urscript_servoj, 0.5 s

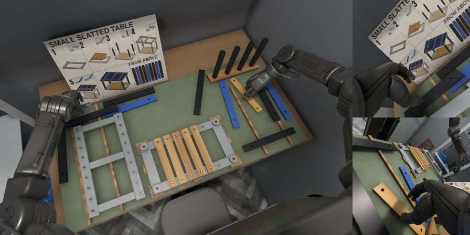R joints 70 52 -104 51 139 -70 -127, 506 -378 73, 12 2 -99, -25 97 -1, 37, tips 12 14 105, 20 64 105, 5 64 105, -8 34 56, -18 33 50. L joints 59 45 -69 69 53 -48 29, 655 318 137, 0 0 -100, -100 0 0, 38, tips 13 -14 104, 20 -65 105, 6 -64 105, -9 -34 55, -19 -34 49. Torso joints 858. Base. Camera 211 103 847, 35 -15 -92, -35 -94 2
servoj([1.2174, 0.9041, -1.8136, 0.8866, 2.4275, -1.2130, -2.2104]) # right
rq_move(137) # right
set_thumb([0.012, 0.014, 0.105]) # right
set_index([0.020, 0.064, 0.105]) # right
set_middle([0.005, 0.064, 0.105]) # right
set_ring([-0.008, 0.034, 0.056]) # right
set_little([-0.018, 0.033, 0.050]) # right
servoj([1.0359, 0.7930, -1.1959, 1.2119, 0.9307, -0.8297, 0.5054]) # left
rq_move(134) # left
set_thumb([0.013, -0.014, 0.104]) # left
set_index([0.020, -0.065, 0.105]) # left
set_middle([0.006, -0.064, 0.105]) # left
set_ring([-0.009, -0.034, 0.055]) # left
set_little([-0.019, -0.034, 0.049]) # left
set_torso([0.858])
set_base([0.000, 0.000, 0.0000])

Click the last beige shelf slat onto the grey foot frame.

servoj([1.1908, 0.8628, -1.8002, 0.8210, 2.4508, -1.2097, -2.1658]) # right
set_thumb([0.013, 0.015, 0.105]) # right
set_index([0.021, 0.064, 0.105]) # right
set_little([-0.018, 0.033, 0.049]) # right
rq_move(135) # left
set_thumb([0.013, -0.014, 0.105]) # left
set_ring([-0.008, -0.034, 0.055]) # left
set_little([-0.018, -0.034, 0.049]) # left
set_base([0.000, 0.000, -0.0001])
